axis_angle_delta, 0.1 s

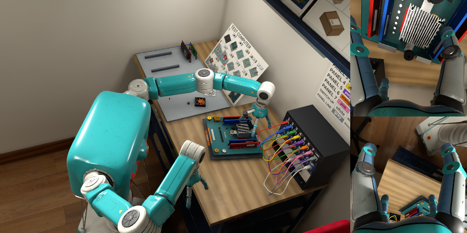R 367 -176 242, 0 -1 -100, -24 97 -1, 126, tips 0 -73 123, 72 0 123, 0 72 123, -72 0 123. L 634 331 118, 0 0 -100, -99 12 0, 126, tips 0 72 123, 95 0 110, 0 -72 123, -95 0 110. Base. Camera 388 -826 1326, -9 67 -73, 98 19 5

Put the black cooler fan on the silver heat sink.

right position: 0.0 0.0 0.0; ring: 0.0 0.0 0.0
left position: -0.6 0.4 2.1; rotation: 0.00 0.01 1.00 2.3; gripper: 10.8; thumb: 0.0 -1.2 0.0; index: 0.1 0.0 -0.1; middle: 0.0 1.2 0.0; ring: -0.1 0.0 -0.1
base: 0.0 0.0 0.0
